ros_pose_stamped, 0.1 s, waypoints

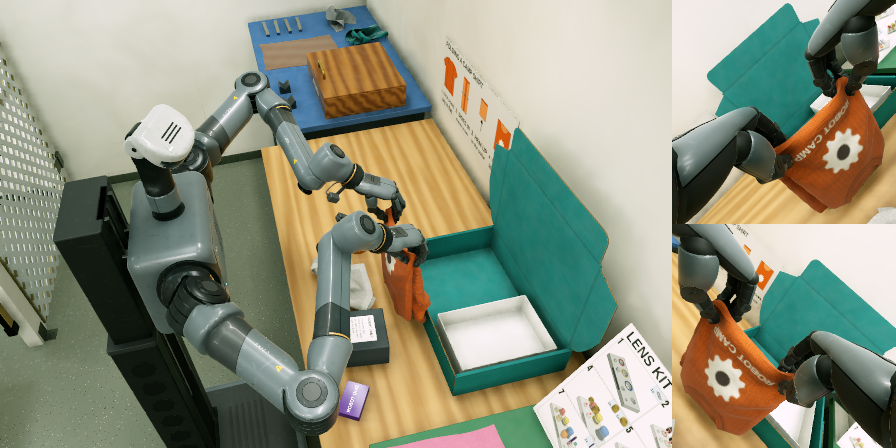R 552 -94 255, 19 6 -98, 95 24 20, 3, tips 13 42 121, 25 59 124, 6 63 125, -13 55 121. L 549 49 254, 19 -6 -98, -94 26 -19, 2, tips 18 -42 121, 25 -61 125, 6 -61 125, -13 -55 121. Base. Camera 248 -934 1214, 12 72 -69, 97 -22 -6
right_pose: {position: {x: 0.5522, y: -0.0936, z: 0.2549}, orientation: {x: 0.610, y: 0.787, z: 0.080, w: 0.057}}
right_gripper: {position: 0.0027}
right_thumb: {thumb_x: 0.0126, thumb_y: 0.0420, thumb_z: 0.1212}
right_index: {index_x: 0.0246, index_y: 0.0594, index_z: 0.1243}
right_middle: {middle_x: 0.0056, middle_y: 0.0630, middle_z: 0.1250}
right_ring: {ring_x: -0.0132, ring_y: 0.0546, ring_z: 0.1211}
left_pose: {position: {x: 0.5492, y: 0.0488, z: 0.2540}, orientation: {x: -0.602, y: 0.793, z: -0.080, w: 0.057}}
left_gripper: {position: 0.0025}
left_thumb: {thumb_x: 0.0182, thumb_y: -0.0424, thumb_z: 0.1209}
left_index: {index_x: 0.0248, index_y: -0.0613, index_z: 0.1247}
left_middle: {middle_x: 0.0056, middle_y: -0.0614, middle_z: 0.1250}
left_ring: {ring_x: -0.0133, ring_y: -0.0550, ring_z: 0.1215}
base: {forward: 0.0000, left: 0.0000, turn_left: 0.000}

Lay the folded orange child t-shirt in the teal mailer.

right_pose: {position: {x: 0.5538, y: -0.0940, z: 0.2551}, orientation: {x: 0.610, y: 0.786, z: 0.080, w: 0.058}}
right_gripper: {position: 0.0000}
right_thumb: {thumb_x: 0.0204, thumb_y: 0.0651, thumb_z: 0.1101}
right_index: {index_x: 0.0234, index_y: 0.0438, index_z: 0.1177}
right_middle: {middle_x: 0.0056, middle_y: 0.0523, middle_z: 0.1206}
right_ring: {ring_x: -0.0134, ring_y: 0.0543, ring_z: 0.1210}
left_pose: {position: {x: 0.5494, y: 0.0506, z: 0.2549}, orientation: {x: -0.602, y: 0.793, z: -0.079, w: 0.057}}
left_gripper: {position: 0.0000}
left_thumb: {thumb_x: 0.0201, thumb_y: -0.0638, thumb_z: 0.1105}
left_index: {index_x: 0.0239, index_y: -0.0444, index_z: 0.1183}
left_middle: {middle_x: 0.0056, middle_y: -0.0511, middle_z: 0.1207}
left_ring: {ring_x: -0.0134, ring_y: -0.0552, ring_z: 0.1214}
